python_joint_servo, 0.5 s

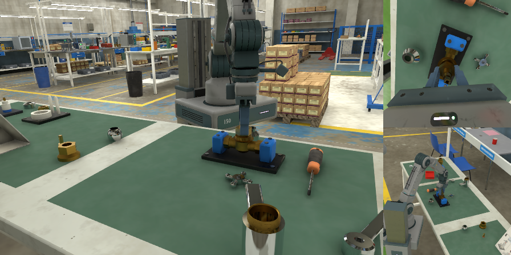R joints 35 25 3 109 -1 45 98, 459 -253 90, 0 0 -100, 78 -63 0, 36. Torso joints 535. Base. Camera 965 -730 325, -80 51 -32, 54 84 -4
arm.servo_j([0.604, 0.442, 0.046, 1.907, -0.024, 0.793, 1.703])
arm.gripper.move(0.036)
torso.move(0.535)
base.move(0.000, 0.000, 0.000)

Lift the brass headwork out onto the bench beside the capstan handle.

arm.servo_j([0.813, 0.464, 0.311, 1.900, -0.190, 0.809, 0.728])
arm.gripper.move(0.000)
